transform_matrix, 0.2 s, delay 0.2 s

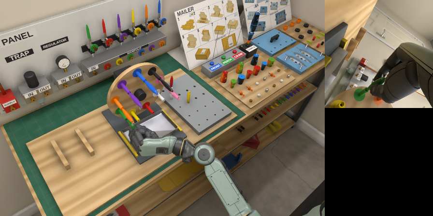R 349 -564 936, 24 -97 -3, 97 24 9, 0, tips 20 42 149, 22 69 150, 8 54 76, -14 52 67. Base. Camera 517 27 1732, -28 -61 -74, -92 39 3
matrix: 0.080 0.967 0.242 0.349 0.052 0.238 -0.970 -0.564 -0.995 0.090 -0.031 0.936; gripper: 0.000; thumb: 0.020 0.042 0.149; index: 0.022 0.069 0.150; middle: 0.008 0.054 0.076; ring: -0.014 0.052 0.067
base: 0.000 0.000 0.000

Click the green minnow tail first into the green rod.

matrix: 0.080 0.967 0.242 0.350 0.052 0.239 -0.970 -0.567 -0.995 0.090 -0.031 0.936; thumb: 0.022 0.051 0.146; index: 0.023 0.060 0.147; middle: 0.008 0.053 0.077
